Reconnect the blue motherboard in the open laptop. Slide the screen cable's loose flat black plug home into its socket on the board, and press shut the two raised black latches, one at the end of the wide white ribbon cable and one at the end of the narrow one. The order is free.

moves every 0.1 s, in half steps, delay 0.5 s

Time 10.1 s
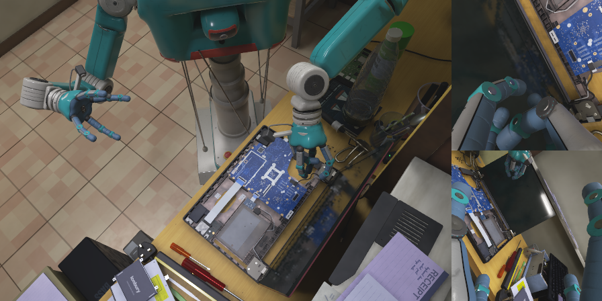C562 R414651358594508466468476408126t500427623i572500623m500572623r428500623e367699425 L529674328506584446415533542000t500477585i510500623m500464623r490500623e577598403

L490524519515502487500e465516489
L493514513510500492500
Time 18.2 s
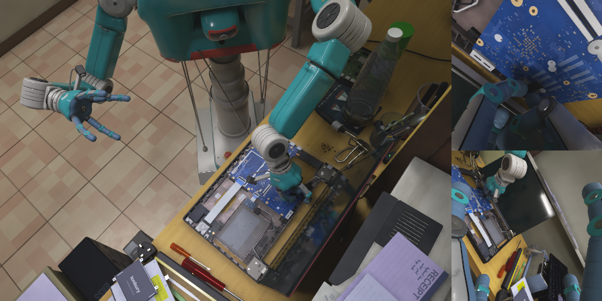C562 R414651358594508466469476408126t500427623i572500623m500572623r428500623e367699425 L526708326532591473430542558000t500477585i508500623m500464623r492500623e549621388

L498498502
hold
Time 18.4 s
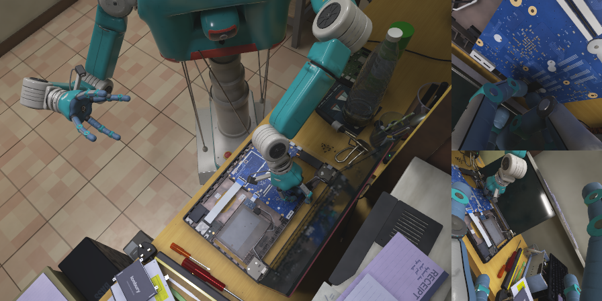C562 R414651358594508466469476408126t500427623i572500623m500572623r428500623e367699425 L527708326532591473430542557000t500477585i508500623m500464623r492500623e549621388

hold
Li504500500r496500500
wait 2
Li504500500r496500500
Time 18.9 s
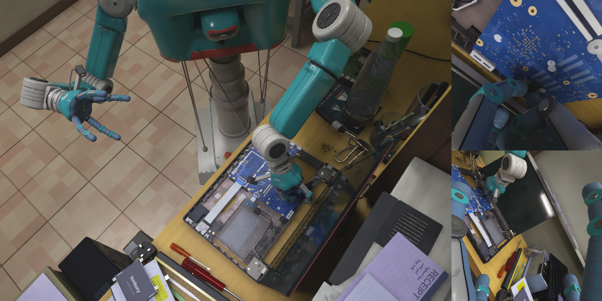C562 R414651358594508466469476408126t500427623i572500623m500572623r428500623e367699425 L527708326533591473430542557000t500477585i508500623m500464623r492500623e549621388

Li504500500r496500500
Li505500500r496500500
Li503500501r495500501
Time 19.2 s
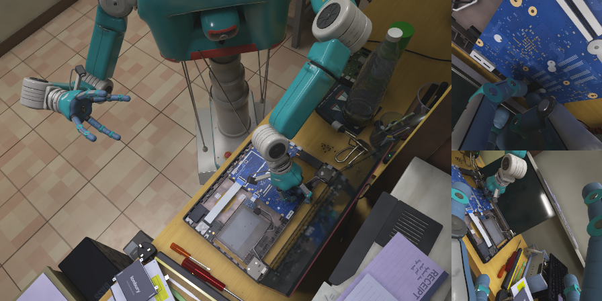C562 R414651358594508466469476408126t500427623i572500623m500572623r428500623e367699425 L527708326532591473430542557000t500477585i509500623m500464623r492500623e549621388

hold
hold
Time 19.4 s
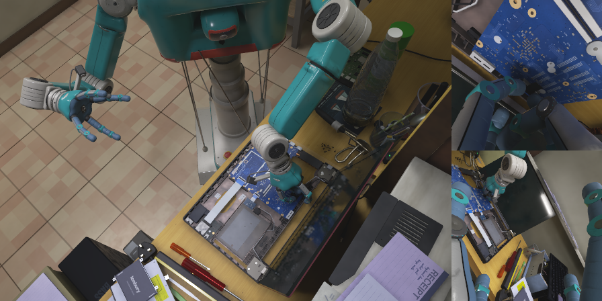C562 R414651358594508466469476408126t500427623i572500623m500572623r428500623e367699425 L526708326532591473430542558000t500477585i511500623m500464623r490500623e549622388

Li501500500
hold
